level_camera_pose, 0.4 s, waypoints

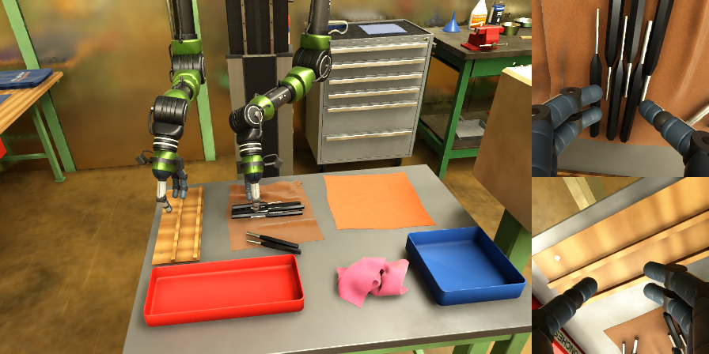R -269 608 845, 1 100 0, 25 0 97, 44, tips 0 -31 146, 12 30 147, -12 30 147. L -58 665 910, 0 100 0, 16 0 -99, 35, tips 0 26 146, 12 -25 147, -12 -25 147. Base. Camera 1560, -2 54 84, 100 4 0
R433652461501600500525500597044t500500500i500500500m500500500 L485666477500600500516500401035t500500500i500500500m500500500 B500500500

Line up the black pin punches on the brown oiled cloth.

L490667478500600501519501402050t500509500i500491500m500491500
